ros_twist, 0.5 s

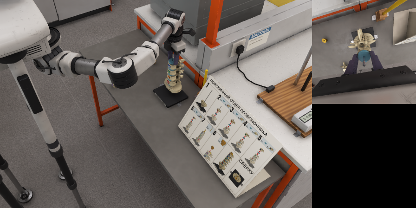R 746 -157 239, 0 0 -100, -1 -100 0, 36. Base. Camera 80 -1032 1171, 36 55 -75, 84 -54 1

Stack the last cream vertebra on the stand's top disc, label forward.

twist: {linear: {x: -0.031, y: 0.001, z: 0.031}, angular: {x: 0.00, y: 0.00, z: 0.00}}
gripper: {position: 0.048}
cmd_vel: {linear: {x: 0.000, y: 0.000}, angular: {z: 0.000}}
